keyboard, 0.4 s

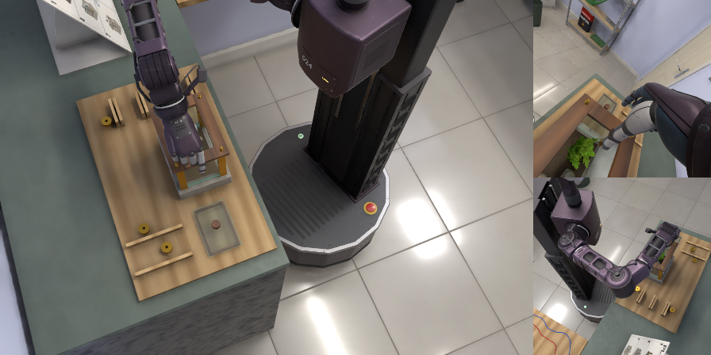R -122 1022 517, 3 100 2, 39 0 -92, 43, tips 13 2 106, 13 77 106, 5 36 62, -8 34 55, -18 33 50. Base. Camera 2066, 2 91 42, 100 -2 0

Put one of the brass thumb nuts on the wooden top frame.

> a55 r30 w33 e2 x13 thumb 0 7 0 index 0 -6 0
